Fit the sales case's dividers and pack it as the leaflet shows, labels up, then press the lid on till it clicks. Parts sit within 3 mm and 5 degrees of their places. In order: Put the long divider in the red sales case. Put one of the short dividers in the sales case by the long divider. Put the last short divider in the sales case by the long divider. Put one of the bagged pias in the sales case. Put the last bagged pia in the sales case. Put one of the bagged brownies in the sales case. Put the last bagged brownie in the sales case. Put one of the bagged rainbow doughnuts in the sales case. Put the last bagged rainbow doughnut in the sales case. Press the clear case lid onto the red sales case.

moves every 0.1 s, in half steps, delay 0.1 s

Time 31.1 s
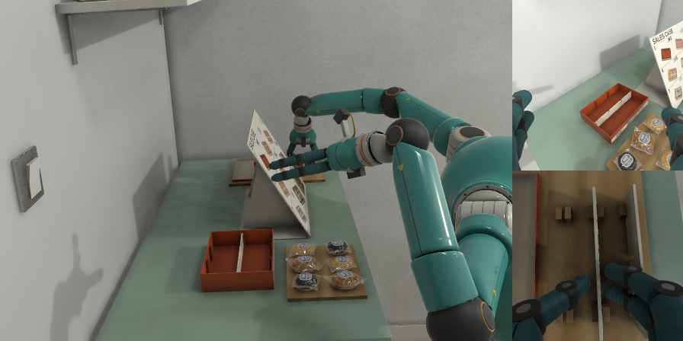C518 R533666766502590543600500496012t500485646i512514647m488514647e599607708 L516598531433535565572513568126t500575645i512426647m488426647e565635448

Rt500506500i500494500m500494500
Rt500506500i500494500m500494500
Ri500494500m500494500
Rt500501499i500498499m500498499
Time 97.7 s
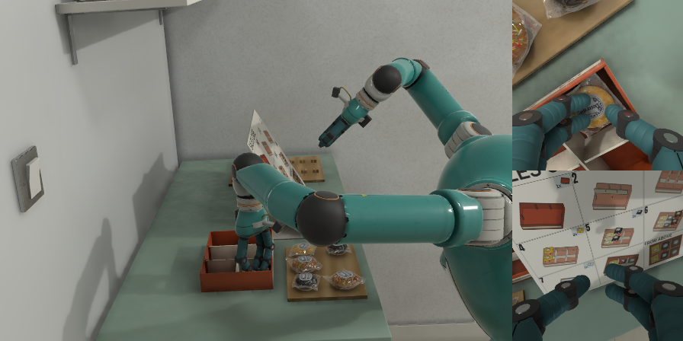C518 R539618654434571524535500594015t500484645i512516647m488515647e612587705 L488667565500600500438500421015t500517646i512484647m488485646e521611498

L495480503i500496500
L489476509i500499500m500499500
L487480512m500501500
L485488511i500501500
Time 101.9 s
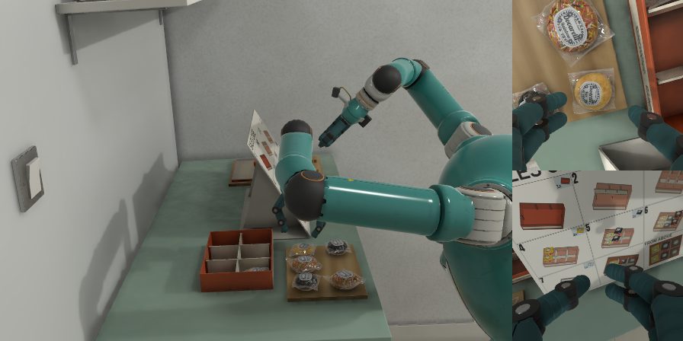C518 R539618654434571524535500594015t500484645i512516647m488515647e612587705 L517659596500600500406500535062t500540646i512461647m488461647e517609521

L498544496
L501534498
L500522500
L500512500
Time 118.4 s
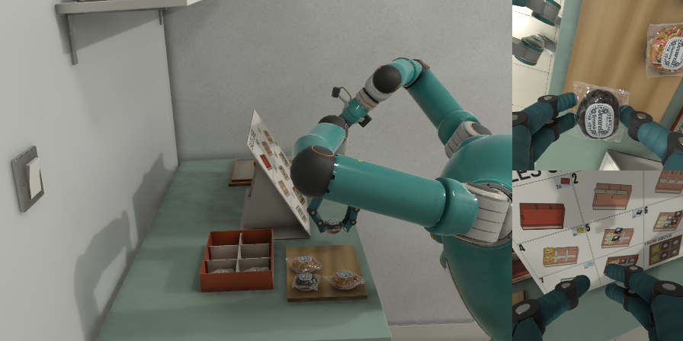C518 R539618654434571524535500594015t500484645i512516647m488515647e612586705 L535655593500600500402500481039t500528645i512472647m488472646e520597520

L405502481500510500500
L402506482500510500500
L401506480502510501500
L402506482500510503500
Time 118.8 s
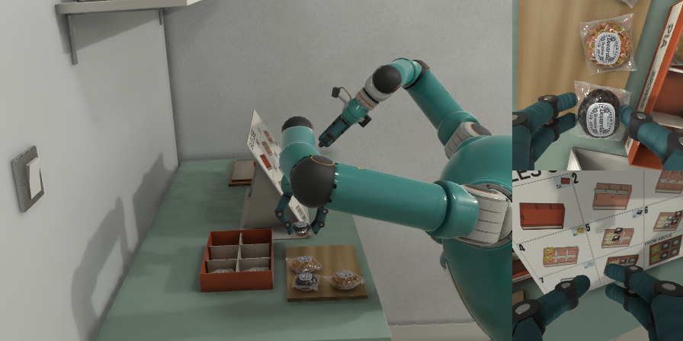C518 R539618654434571524535500594015t500484645i512516647m488515647e612587705 L515654589501600500401501489039t500528645i512472647m488472646e520600515

L407506483500510503500
L418506485499510502500
L431504488499508502500
L451502492502506501500
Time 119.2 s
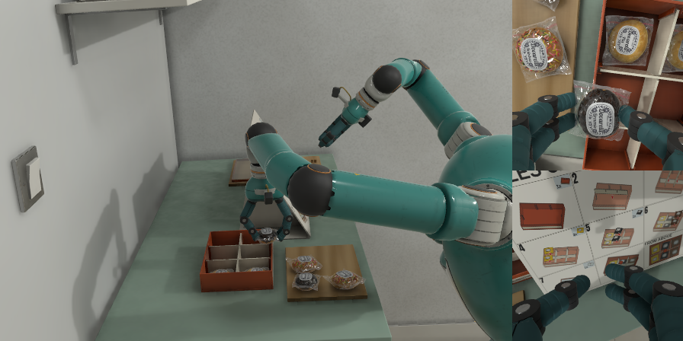C518 R539618654434571524535500594015t500484645i512516647m488515647e612587705 L495656585501600500400501496039t500528645i512472647m488472646e519604515

L468502494502504501500
hold
L496500499
hold
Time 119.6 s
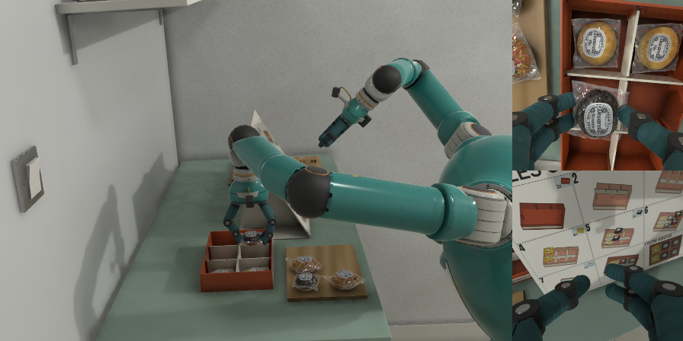C518 R539618654434571524535500594015t500484645i512516647m488515647e612587705 L487656584501600500400501499039t500528645i512472647m488472646e518605516

hold
L500508500
L499516502499500502500
L499520502
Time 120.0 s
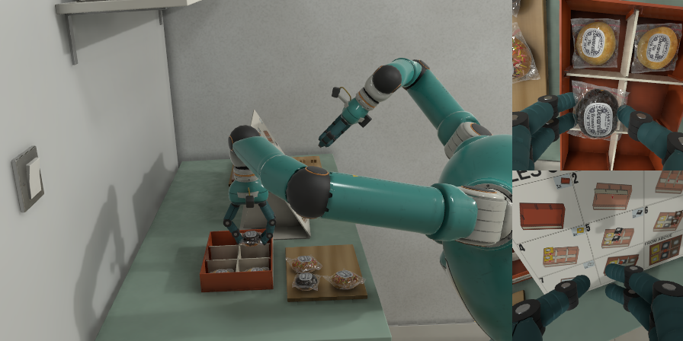C518 R539618654434571524535500594015t500484645i512516647m488515647e612587705 L487657584500600500400500499039t500528645i512472647m488472646e518605516

L499518502
L500512500
hold
Lt500503500i500497500m500497500
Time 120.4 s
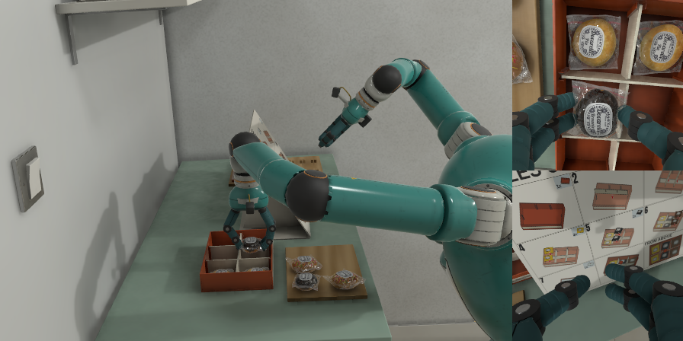C518 R539618654434571524535500594015t500484645i512516647m488515647e612587705 L487661584500600500400500499039t500528645i512472647m488472646e518607516

L500496500t500511500i500490500m500490500
L500494500t500516500i500485500m500485500
L500492500t500514500i500487500m500486500
Lm500491500e502492501
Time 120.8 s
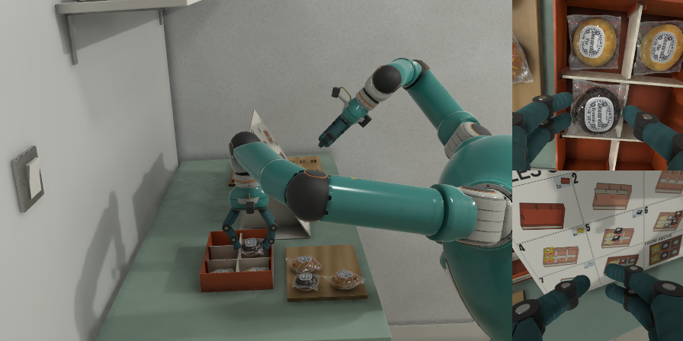C518 R539618654434571524535500594015t500484645i512516647m488515647e612587705 L487660584500600500400500499055t500537645i512465647m488464647e518607516

Lt500503500m500496500
hold
hold
L499500502500504500500
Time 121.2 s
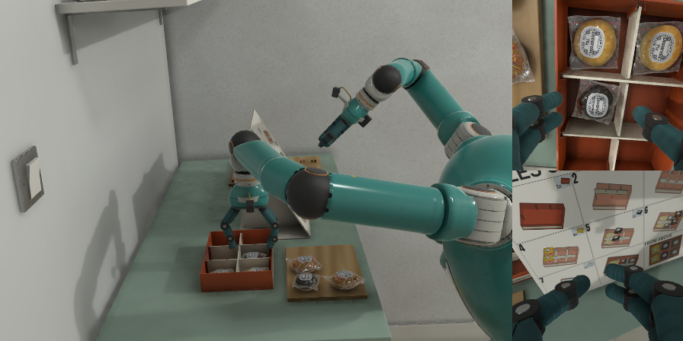C518 R539618654434571524535500594015t500484645i512516647m488515647e612587705 L487660584500600500400500499071t500545645i512457647m488456647e518606516

L500500503500510500500
L502500501500518500500
L502498501500524500500
L503498503500530500500
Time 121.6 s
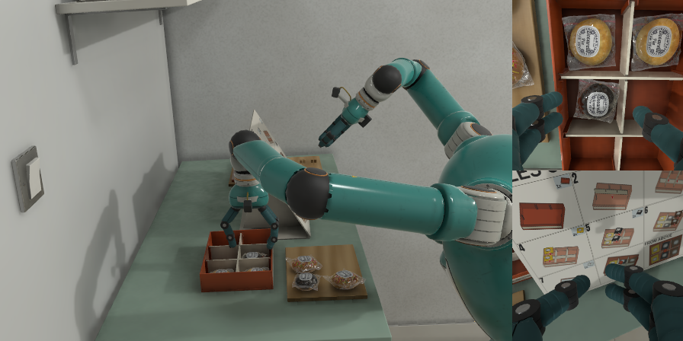C518 R539618654434571524535500594015t500484645i512516647m488515647e612587705 L487659584500600500400500509071t500545645i512457647m488456647e518606517

L503500503500534500500
L503502503500538500500
L502500504500538500500
L502500504500536500500
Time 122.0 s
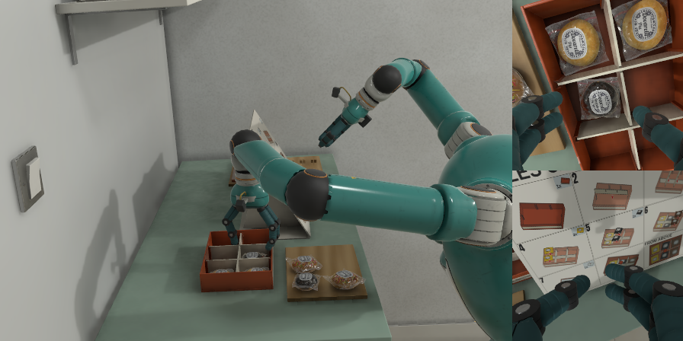C518 R539618654434571524535500594015t500484645i512516647m488515647e612587705 L488659585500600500406500535072t500545645i512457647m488456647e518607517

L502500504500536500500
L503500503500538500500
L503500503500538500500
L503500503502538501500
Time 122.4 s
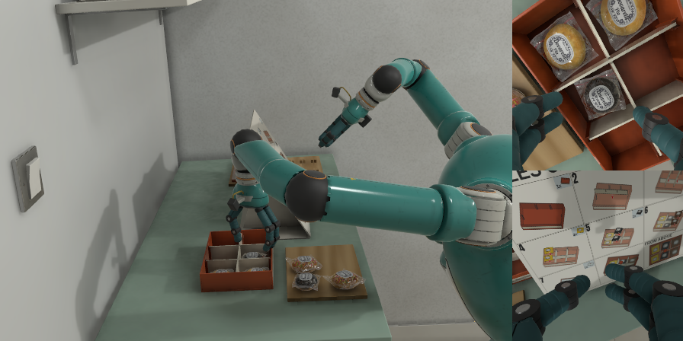C518 R539618654434571524535500594015t500484645i512516647m488515647e612587705 L488659586500600500420500559072t500545645i512457647m488456647e518607517

L500498503499536502500
L497498500497536500500
L494498498494536498500
L491498492489534498500
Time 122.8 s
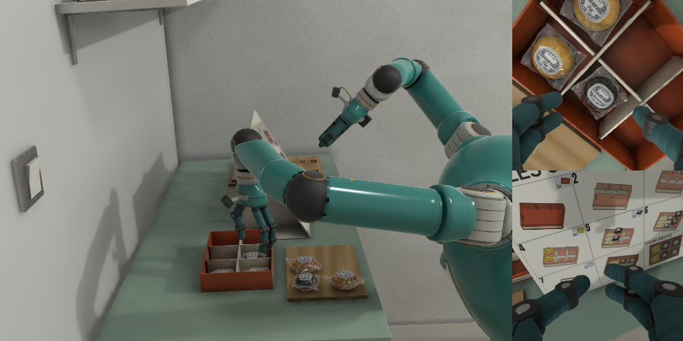C518 R539618654434571524535500594015t500484645i512516647m488515647e612587705 L488659586500600499439501579072t500545645i512457647m488456647e517608518

L489498491486534498500e502488523
L489496488486534498500
L488496487486534498500
L488498487484534497500
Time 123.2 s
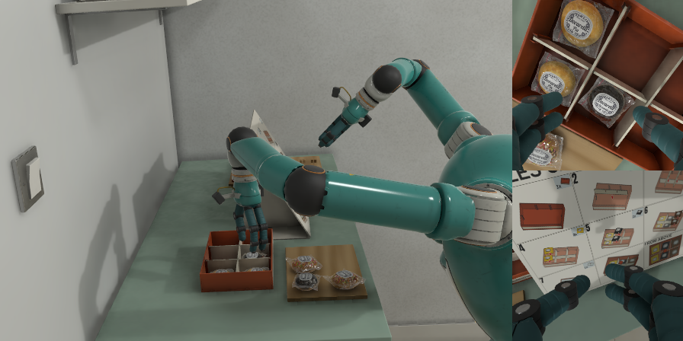C518 R539618654434571524535500594015t500484645i512516647m488515647e612587705 L486658583501599489461511592072t500545645i512457647m488456647e518606522

L486498488484534497500
L486496488486534498500
L488496487486534498500e504478520
L488498487484534497500e507478517
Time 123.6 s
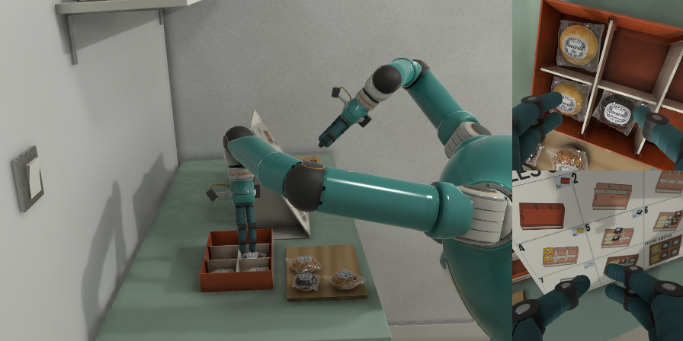C518 R539618654434571524535500594015t500484645i512516647m488515647e612587705 L483658580499598478486522597072t500545645i512457647m488456647e518606527

L488496490486534498500e504488514
L488498490486534498500e504488514
L488498487486532498500e506482511
L491506489489526498500e502490510
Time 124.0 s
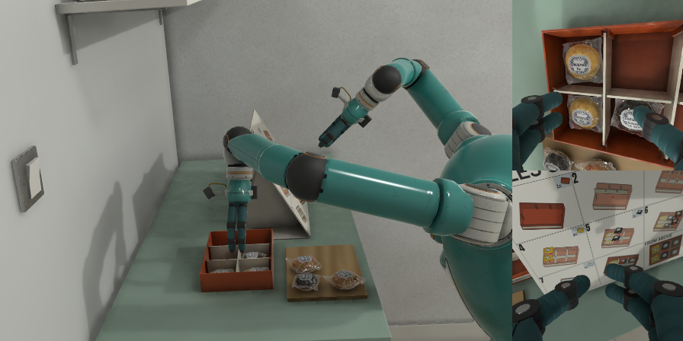C518 R539619654434571524535500594015t500484645i512516647m488515647e612587705 L480657578494595468511532594072t500545645i512457647m488456647e519602530

L494514492491520498500
L495530496496512499500
L498540499
L504530501
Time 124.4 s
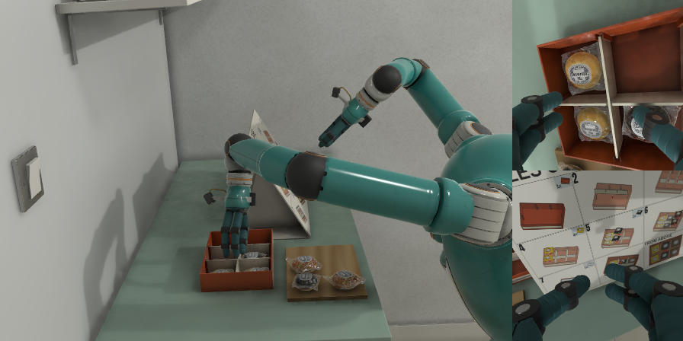C518 R539618654434571524535500594015t500484645i512516647m488515647e612586705 L479661576491593464524537590072t500545645i512457647m488456647e519602531

L510516501
L511504502
L510494501
L507474501
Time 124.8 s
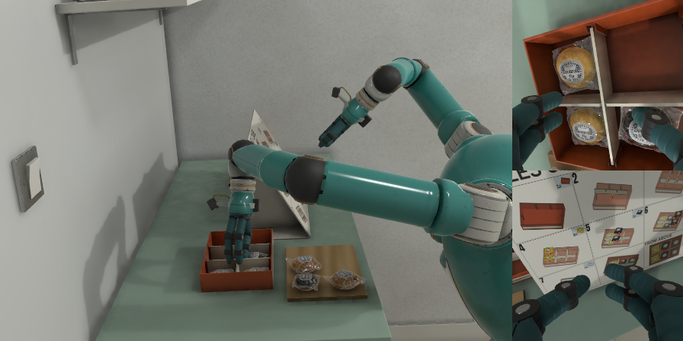C518 R539618654434571524535500594015t500484645i512516647m488515647e612586705 L481664576491593465523537590071t500544645i512457647m488456647e518604530

L506460502t500502501
L508466509510500498500
L514482517521500494500t500501500
L520498525531500492500t500499500
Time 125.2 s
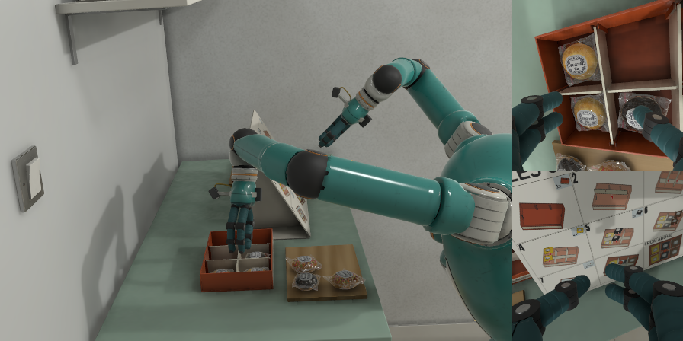C518 R539618654434571524535500594015t500484645i512516647m488515647e612586705 L482658578492595469524532592072t500546646i512457647m488456647e519601529

L522506530535500490500
L520506525532500491500
L519506521526500494500
L514504517520500496500
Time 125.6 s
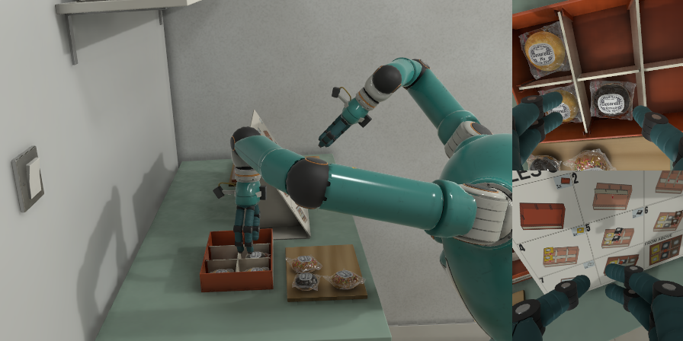C518 R539618654434571524535500594015t500484645i512516647m488515647e612586705 L487659584498600492525508596072t500545646i512457647m488456647e519602522

L508502512514500496500
hold
hold
hold
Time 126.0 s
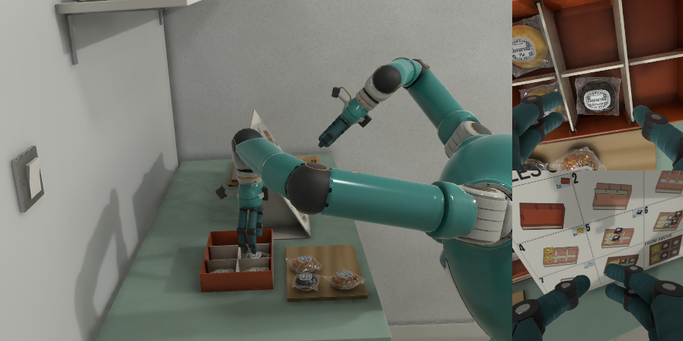C518 R539618654434571524535500594015t500484645i512516647m488515647e612586705 L489659587500600500525500597072t500545646i512457647m488456647e518604518

L503500497497498500500
L505500494493494499500
L509498489486492501500
L512496484482488503500
L517494477476484503500
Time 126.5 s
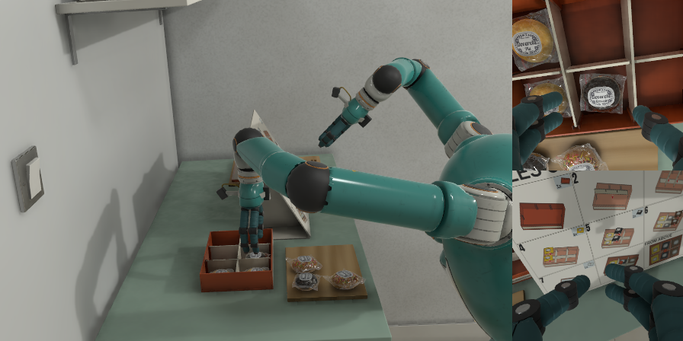C518 R539618654434571524535500594015t500484645i512516647m488515647e612586705 L490659585500600495522505598072t500545646i512457647m488456647e519603519

L518496473472480502500
L518496473470480504500e505482525
L517496475472482502500e509472526
L515502479475484502500e509474526
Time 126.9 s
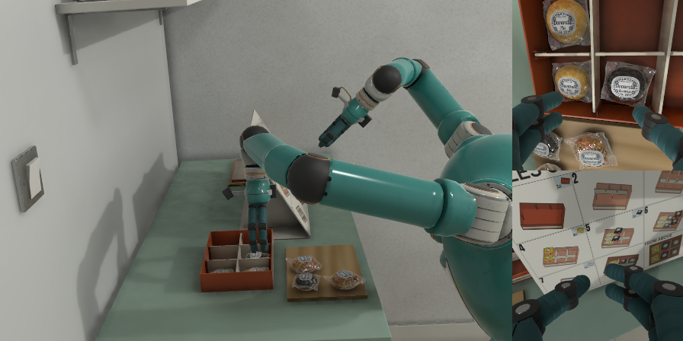C518 R539618654434571524535500594015t500484645i512516647m488515647e612586705 L493658579499597476508524597071t500545646i512457647m488456647e519600523

L512512484482488503500e504488520
L507528492492494501500
L501538498
L494530500
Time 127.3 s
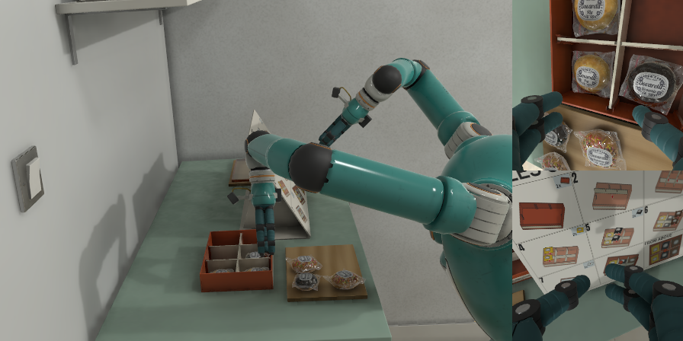C518 R539618654434571524535500594015t500484645i512516647m488515647e612587705 L496660576500593463499537593071t500545646i512457647m488456647e520597527

L493518502
L493502502
L494488500t500501500
L496468502
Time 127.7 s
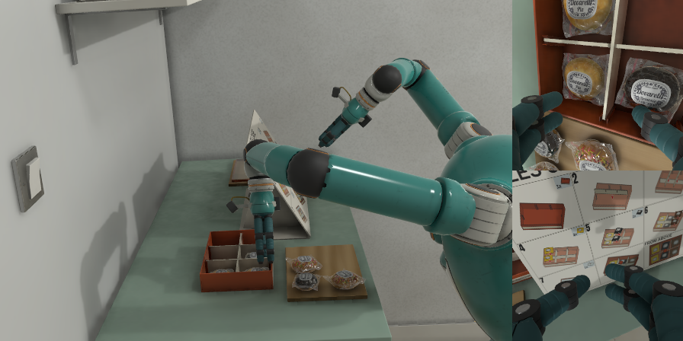C518 R539618654434571524535500594015t500484645i512516647m488515647e612587705 L495664576501593463499537593071t500544646i512457647m488456647e520599528

L495458503503500500500
L492468512513500500500
L489490522524500500500
L484504528531500501500
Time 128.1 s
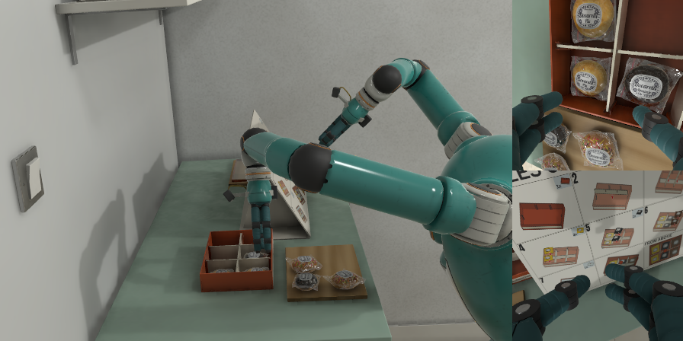C518 R539618654434571524535500594015t500484645i512516647m488515647e612587705 L493657577501594467500533594072t500545646i512457647m488456647e520597527

L482508530534500500500
L485506527531500501500
L489504525526500501500
L493504518520500501500
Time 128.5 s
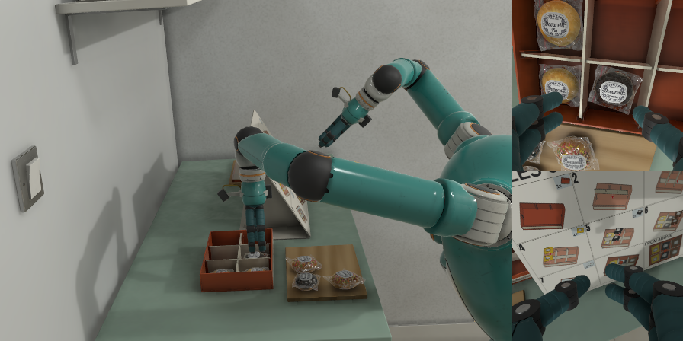C518 R539618654434571524535500594015t500484645i512516647m488515647e612587705 L490659584501599490499510599072t500545646i512457647m488456647e520599521

L495504512513500500500
hold
L499500502503500500500
hold
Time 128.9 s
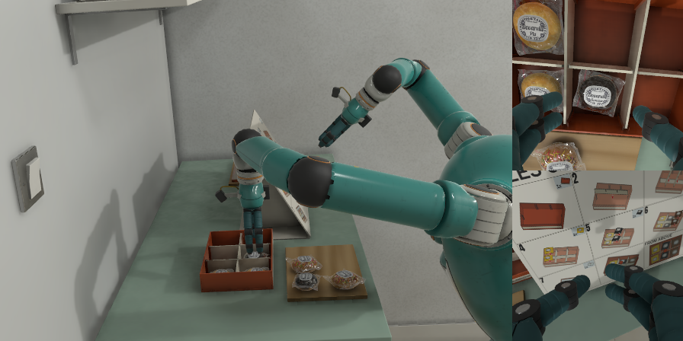C518 R539618654434571524535500594015t500484645i512516647m488515647e612587705 L489659587500600499499501600072t500545646i512457647m488456647e519601519

hold
L501488498
L503478497500504500500t500496500i500504500m500504500
L508478491500514500500i500505500m500505500
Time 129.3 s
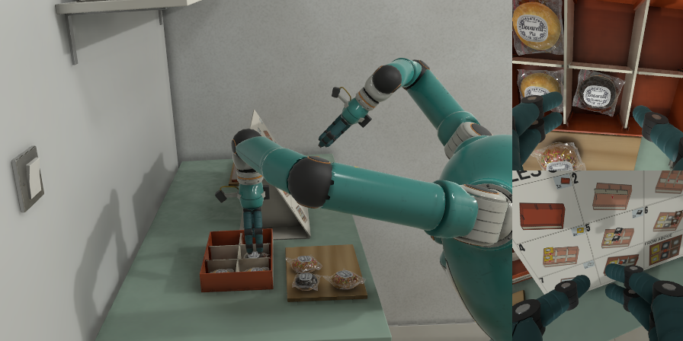C518 R539618654434571524535500594015t500484645i512516647m488515647e612587705 L489659587500600500499500600072t500545646i512457647m488456647e519601518

L513488485500524500500t500495500m500505500
L517496477500530500500
L519500474500534500500t500489498i500508499m500508499
L521500476500538500500t500497500i500503500m500503500
